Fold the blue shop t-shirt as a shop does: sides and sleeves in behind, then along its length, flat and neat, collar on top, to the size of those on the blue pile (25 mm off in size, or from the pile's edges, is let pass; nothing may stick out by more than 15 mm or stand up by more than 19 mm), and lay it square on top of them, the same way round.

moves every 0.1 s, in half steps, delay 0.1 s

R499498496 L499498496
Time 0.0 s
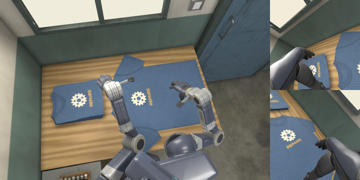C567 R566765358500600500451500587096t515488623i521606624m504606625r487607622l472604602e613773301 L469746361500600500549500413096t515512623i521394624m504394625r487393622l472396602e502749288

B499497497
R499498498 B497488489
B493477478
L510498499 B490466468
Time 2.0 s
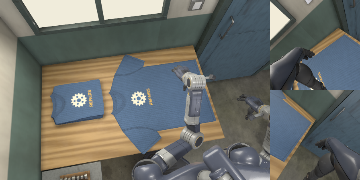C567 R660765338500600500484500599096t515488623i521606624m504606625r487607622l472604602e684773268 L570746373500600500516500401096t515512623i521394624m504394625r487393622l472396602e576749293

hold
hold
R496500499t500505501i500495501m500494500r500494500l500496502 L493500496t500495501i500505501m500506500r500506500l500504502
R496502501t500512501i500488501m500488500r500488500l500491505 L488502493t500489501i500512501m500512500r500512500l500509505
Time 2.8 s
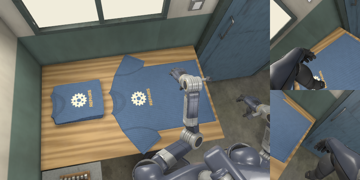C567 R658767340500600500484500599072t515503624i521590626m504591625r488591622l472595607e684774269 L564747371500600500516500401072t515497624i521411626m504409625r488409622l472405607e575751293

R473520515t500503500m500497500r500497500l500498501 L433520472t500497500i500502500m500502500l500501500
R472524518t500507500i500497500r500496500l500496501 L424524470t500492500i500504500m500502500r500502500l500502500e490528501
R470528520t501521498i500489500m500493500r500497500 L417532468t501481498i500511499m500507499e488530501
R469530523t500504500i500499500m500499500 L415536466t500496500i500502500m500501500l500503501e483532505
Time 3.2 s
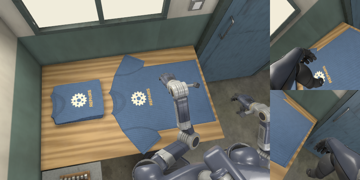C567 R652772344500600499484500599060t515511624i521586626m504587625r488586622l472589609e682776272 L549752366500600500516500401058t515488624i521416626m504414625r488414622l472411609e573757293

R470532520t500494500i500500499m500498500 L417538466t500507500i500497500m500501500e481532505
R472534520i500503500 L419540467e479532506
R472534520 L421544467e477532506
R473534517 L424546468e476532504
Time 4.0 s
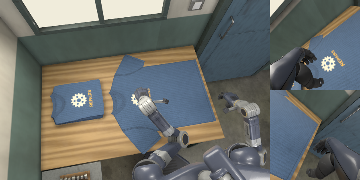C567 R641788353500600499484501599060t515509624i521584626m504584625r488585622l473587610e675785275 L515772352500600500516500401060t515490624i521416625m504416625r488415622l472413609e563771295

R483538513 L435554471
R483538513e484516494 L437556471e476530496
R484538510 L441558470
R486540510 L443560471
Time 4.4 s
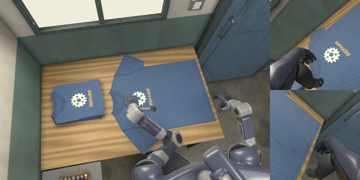C567 R637798357500600499484501599060t515509624i521584626m504584625r488585622l473587610e669790274 L500786345500600500516500401060t515490624i521416625m504416625r488415622l472413609e556781294

R486542510 L445566473
R488542509 L448570474
R489542507 L452572475e481532476
R491540506 L457570476e485528475
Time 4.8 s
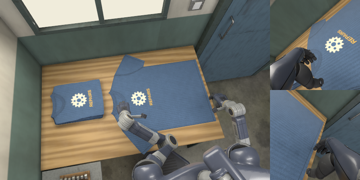C567 R635807359500600499484501599060t515509624i521584626m504584625r488585622l473587610e665794272 L490799340500600500516500401060t515490624i521416625m504416625r488415622l472413609e551787291

R493536504 L466562480e485526475
R495530503 L471554483e488522476
R496524501 L478544485
R496518501 L482534488
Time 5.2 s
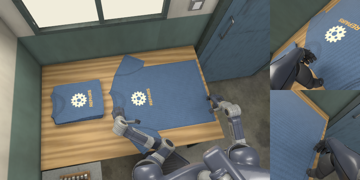C567 R633815360500600500484500599060t515509624i521584626m504584625r488585622l473587610e660798269 L482814336500600500516500401060t515490624i521416625m504416625r488415622l472413609e547793284

R498512501 L490522492
R498506499 L493512496
L497504497
hold
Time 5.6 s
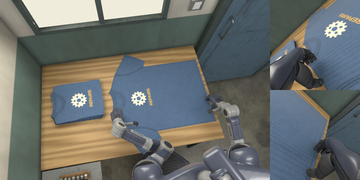C567 R633817361500600500484500599060t515509624i521584626m504584625r488585622l473587610e659798268 L481817335500600500516500401060t515490624i521416625m504416625r488415622l472413609e547795283

R499498498
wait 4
R499498496
hold
hold
hold
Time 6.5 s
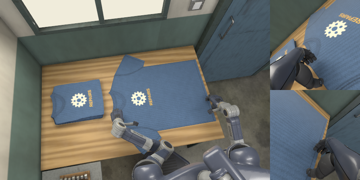C567 R633817360500600500484500599060t515509624i521584626m504584625r488585622l473587610e659798268 L481817335500600500516500401060t515490624i521416625m504416625r488415622l472413609e547795283

R499500498 L500504500
R499506498 L504508499
R498512499 L506512498
R498512499 L506514500
R500512500 L506514500
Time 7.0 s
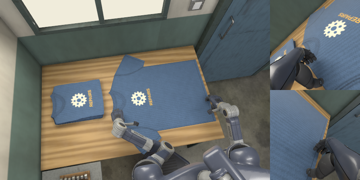C567 R633819360500600500484500599060t515509624i521584626m504584625r488585622l473587610e658799267 L482819335500600500516500401060t515490624i521416625m504416625r488415622l472413609e547795281

R500512500 L506512500
R498508499 L506510498
L502508499502500499500
L499508498
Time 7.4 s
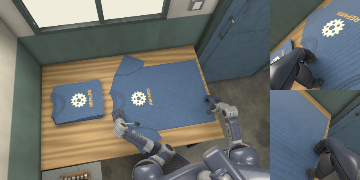C567 R633821361500600500484500599060t515509624i521584626m504584625r488585622l473587610e657800266 L483822336500600500516500401060t515490624i521416625m504416625r488415622l472413609e549796279

R499500498 L499506498
R499502498 L499506498
R499502498 L499506498m500499500
R499502498 L499508498
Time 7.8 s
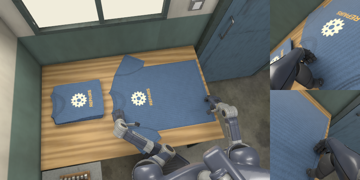C567 R633822361500600500484500599060t515509624i521584626m504584625r488585622l473587610e657800266 L483823336500600501516501401060t515491624i521416625m504416625r488415622l472413609e549796278

hold
R498502499
Lm500499501
hold
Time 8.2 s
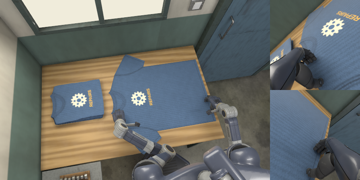C567 R633822361500600500484500599060t515509624i521584626m504584625r488585622l473587610e656800266 L483823336500600501517501401060t515491624i521416625m504416625r488415622l472413609e549796277

R499502498 L499506498
hold
hold
R498502499
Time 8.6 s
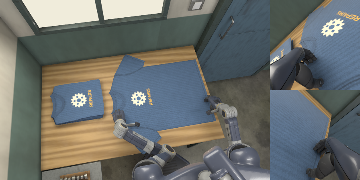C567 R633823361500600500484500599060t515509624i521584626m504584625r488585622l473587610e656800265 L483823336500600501517501401060t515491624i521416625m504416625r488415622l472413609e549796277

Lt500500501i501499500m500498501
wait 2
Ri500500499
Rt500506500i500496500m500495500r500495500l500497500 Lt500498500i500505500m500505500r500505500l500505500
Ri500495500 L497506497
R499502498i500495500m500495500r500495500l500497499 Li500505500m500505500r500505500
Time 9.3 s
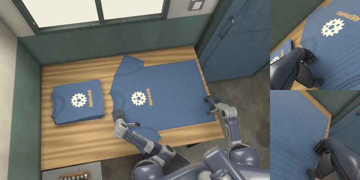C567 R633823361500600500484500599054t515512624i521581625m504581625r488581622l473584610e656800265 L483823336500600501516501401057t515490625i521418625m504419625r488419622l472417609e549796278

Rt500504500i500495500m500495500r500495500l500497499 Li500505500m500505500r500505500l500504500
R499504498t500504500i500495500m500495500r500495500l500496500 Lt500497499i500505500m500505500r500505500l500504500
Rt500504500i500495500m500495500r500495500l500494500 Li500505500m500505500r500505500l500504500
Rt500504500i500495500m500495500r500495500l500494500 Lt500495500i500505500m500505500r500505500l500504500
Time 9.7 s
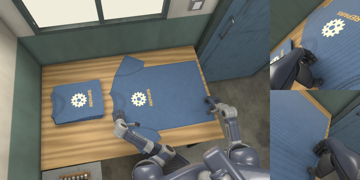C567 R633823361500600500484500599047t515515624i521577625m504577625r488576622l473580609e656800265 L483823336500600501516501401052t515489624i521422625m504423625r488424622l472421609e549796278

R499502498t500504500i500495500m500495500r500495500 L499504498t500494500i500505500m500505500r500505500l500504500
Rt500504500i500495500m500495500r500495500l500495500 Li500505500m500505500r500505500l500504500
Rt500505500i500495500m500495500r500495500l500495500 L499506496t500494500i500505500m500505500r500505500l500504500
Rt500505500i500495500m500495500r500495500l500495500 Lt500495500i500505500m500505500r500505500l500504500
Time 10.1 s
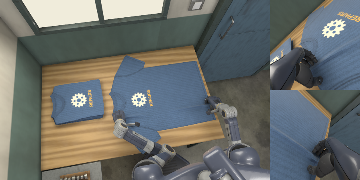C567 R633823361500600500484500599039t515518624i521572625m504571625r488570622l473573609e656800265 L483823336500600501516501401042t515485624i521427625m504428625r488430622l472426609e549796278

Rt500505500i500495500m500495500r500495500l500495500 L497506497t500495500i500505500m500505500r500505500l500505500
R498504501t500505500i500494500m500495500r500495500l500495500 Lt500494500i500506500m500505500r500505500l500505500
Rt500505500i500494500m500495500r500495500l500495500 Lt500494500i500506500m500505500r500505500l500505500
R499504498t500506500i500494500m500495500r500495500l500495500 Lt500494500i500506500m500505500r500505500l500506500
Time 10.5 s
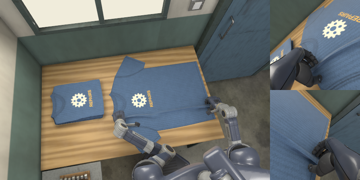C567 R633823361500600500484500599029t515522625i521566626m504566625r488564622l472567609e656800266 L483823336500600501516501401033t515480625i521432626m504434625r488436622l472432609e549796278

Rt500506500i500494500m500495500r500495500l500495500 Lt500494500i500506500m500505500r500505500l500506500
Rt500507500i500494500m500495500r500495500l500495500 Lt500494500i500506500m500505500r500505500l500506500
Rt500507500i500493500m500495500r500494500l500495500 Lt500493500i500507500m500505500r500505500l500506500
R499502498t500507499i500493499m500495500r500494500l500495500 Lt500493500i500507500m500505500r500505500l501506500
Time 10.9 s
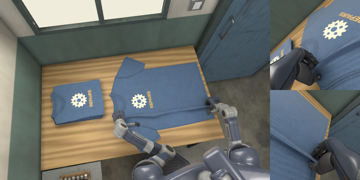C567 R633823361500600500484500599017t515528625i521560626m504560625r488558622l472561609e656800266 L483823336500600501516501401021t515475625i521438626m504439625r488442622l472439609e549796278

Rt500507499i500493499m500495500r500494500l500495500 Lt500493500i500507500m500505500r500505500l501506500
Rt500506500i500493500m500495500r500494500l500495500 L499506496t500492499i499508499m500505500r500506500l500506500
R498504499t500505500m500495500r500494500l500495500 Lt500492499i499508499m500505500r500506500l500506500
Rt499506500i500494499m500495500l500495500 Lt500492499i500508498m500505500r500505500l500505500
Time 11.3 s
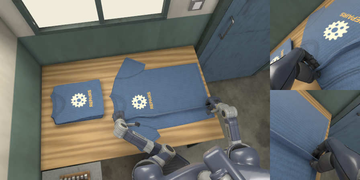C567 R633823361500600500484500599004t516534625i521553626m504554626r488550622l472554609e656800266 L483823336500600501516501401008t515468625i521446626m504445625r488449622l472447610e549796278

R499504498t500508499i500494498m500495499l501495500 L497506497i500507498m500505500
Rt500504499i500497499m500499500 Lt500498500i500503499m500506500
Rt501519494i498490496m500496498 Lt500490498i499505498m500502499
Rt503532486i497482492m501492496 Lt502475491i498513494m501506496
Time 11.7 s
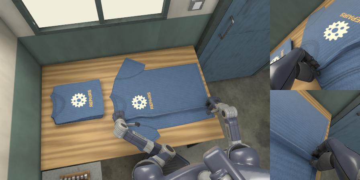C567 R633823360500600500484500599001t515535625i522551626m504550626r488547622l473549609e656800266 L483823336500600501516501401003t515468625i521449626m504450626r488453622l472451610e549796278

Rt505541479i497477489m501489494 Lt504463483i498520491m501509495
R500502500t505539479 Lt505460479i498523489m501511494
hold
R499504498 Li498523489
